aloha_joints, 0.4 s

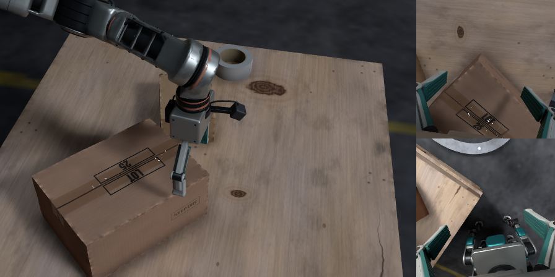R joints 125 12 -90 104 -118 109 -123, 527 1 799, 0 0 -100, 0 -100 0, 144. L joints 79 49 -31 61 99 -125 76, 689 603 658, 0 0 -100, 59 -81 0, 144. Torso joints 108. Camera 1322 125 1521, -55 45 -70, 60 80 4
[1.384, 0.858, -0.536, 1.072, 1.721, -2.178, 1.323, 1.00, 2.189, 0.216, -1.575, 1.818, -2.056, 1.900, -2.150, 1.00, 0.108]

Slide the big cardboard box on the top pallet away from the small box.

[1.328, 0.812, -0.533, 0.996, 1.597, -2.022, 1.201, 1.00, 2.190, 0.215, -1.574, 1.818, -2.056, 1.900, -2.149, 1.00, 0.108]
